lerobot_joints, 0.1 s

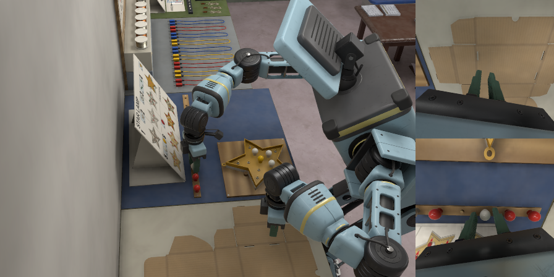R joints 124 5 -100 64 96 -81 39, 594 -3 27, 0 0 -100, -35 94 0, 35. L joints 139 80 -98 135 -82 94 -132, 361 338 112, -1 0 -100, 13 99 0, 16. Torso joints 323. Base. Camera 569 1186 1222, -1 -74 -67, -100 0 1
{"right_j1.pos": 124.0, "right_j2.pos": 4.7, "right_j3.pos": -100.4, "right_j4.pos": 64.4, "right_j5.pos": 95.6, "right_j6.pos": -81.2, "right_j7.pos": 38.6, "right_grip.pos": 32, "left_j1.pos": 138.9, "left_j2.pos": 79.5, "left_j3.pos": -98.0, "left_j4.pos": 135.2, "left_j5.pos": -81.9, "left_j6.pos": 93.9, "left_j7.pos": -131.8, "left_grip.pos": 15, "t1.pos": 323.5, "forward.pos": 0.0, "left.pos": 0.0, "turn_left.pos": 0.0}

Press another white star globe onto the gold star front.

{"right_j1.pos": 124.1, "right_j2.pos": 4.7, "right_j3.pos": -100.3, "right_j4.pos": 64.4, "right_j5.pos": 95.7, "right_j6.pos": -81.2, "right_j7.pos": 38.6, "right_grip.pos": 9, "left_j1.pos": 138.9, "left_j2.pos": 79.5, "left_j3.pos": -98.1, "left_j4.pos": 135.2, "left_j5.pos": -81.9, "left_j6.pos": 93.8, "left_j7.pos": -131.8, "left_grip.pos": 15, "t1.pos": 323.5, "forward.pos": 0.0, "left.pos": 0.0, "turn_left.pos": 0.0}
